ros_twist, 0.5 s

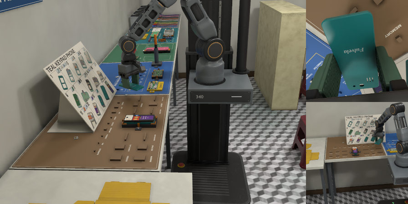R 219 -369 76, -1 -1 -100, 85 -53 0, 51. Base. Camera 1521 -44 580, -90 -16 -41, -14 99 -6

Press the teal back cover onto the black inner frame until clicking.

twist: {linear: {x: 0.266, y: 0.089, z: -0.002}, angular: {x: 0.00, y: 0.01, z: 0.70}}
gripper: {position: 0.041}
cmd_vel: {linear: {x: 0.000, y: 0.000}, angular: {z: 0.000}}
